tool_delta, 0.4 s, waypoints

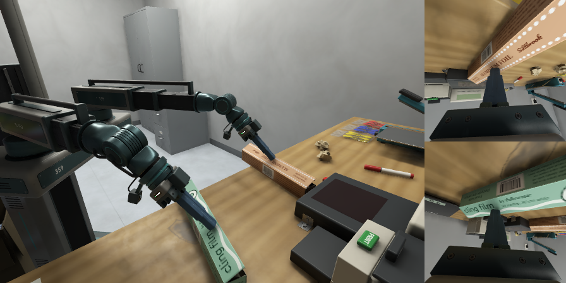R -17 340 363, 68 72 -15, 20 1 98, 0. L 191 341 669, 64 72 -27, 39 -1 92, 0. Camera 1264, -1 39 92, 100 3 0

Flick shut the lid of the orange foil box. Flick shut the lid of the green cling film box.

R508503517500513500500 L509504516500513500500
